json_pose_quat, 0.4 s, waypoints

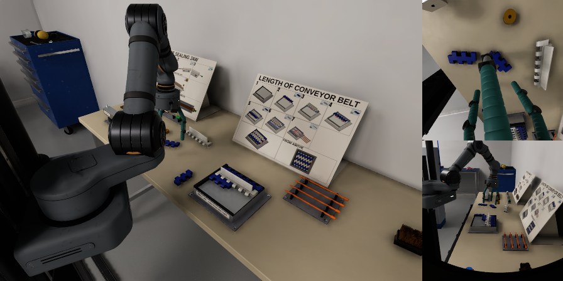R 337 377 53, -9 -8 -99, 68 72 -12, 102. Base. Camera 188 -461 589, 31 78 -55, 93 -38 -1
{"arm": {"position": [0.337, 0.377, 0.053], "rotation": [0.029, -0.367, -0.928, 0.055], "gripper": 0.102}, "base": [0.000, 0.000, 0.000]}

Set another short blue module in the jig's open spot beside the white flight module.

{"arm": {"position": [0.334, 0.386, 0.052], "rotation": [0.029, -0.361, -0.931, 0.051]}}
